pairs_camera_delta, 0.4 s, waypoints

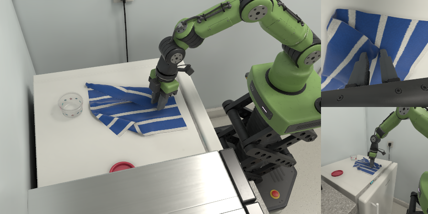R -8 -13 1113, -19 68 71, 59 65 -48, 24. Camera 882, 7 -63 -78

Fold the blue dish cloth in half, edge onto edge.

position x=-2 y=+8 z=+8 rotation rx=+0.3 ry=+0.9 rz=+0.0
